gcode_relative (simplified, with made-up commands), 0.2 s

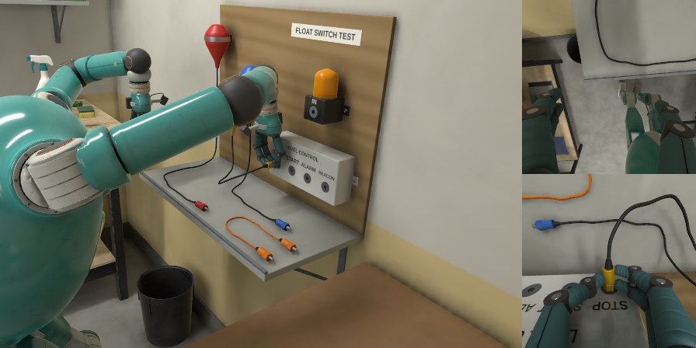R 606 -19 125, 16 2 -99, -15 99 0, 10, tips 0 -13 143, 12 14 145, -12 13 145. L 332 285 130, 0 0 -100, 0 -100 0, 126, tips 0 75 145, 12 -74 147, -12 -74 147. Base. Camera 18 -983 545, 46 80 -38, 87 -49 4

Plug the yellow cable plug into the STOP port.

T1 G91 G1 X5.8 Y0.7 Z0.1 A0.0 B0.0 C0.0 S0.0
T1 M100 (thumb) 0.0 0.8 -0.9
T1 M100 (index) 0.0 0.3 1.4
M100 (base) -0.3 0.0 0.0
